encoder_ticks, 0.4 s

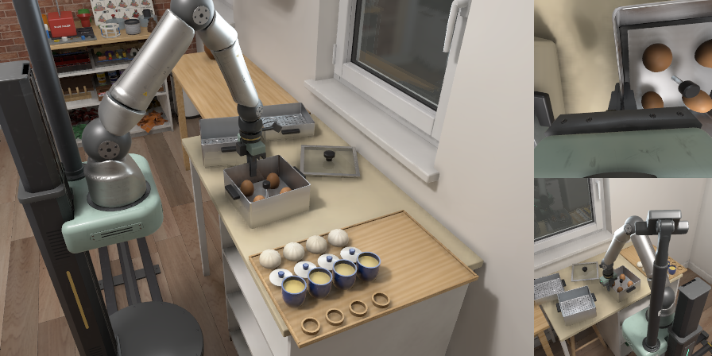R joints 0 35 15 123 -21 24 25, 450 90 57, 0 0 -100, 10 -100 0, 3. Torso joints 493. Base. Camera 52 -1066 837, 30 78 -55, 93 -37 -1
2050,2447,2214,3447,1812,2324,2337,3,493,0,0,2048

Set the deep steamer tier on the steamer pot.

2020,2449,2233,3450,1785,2325,2369,0,494,0,0,2048
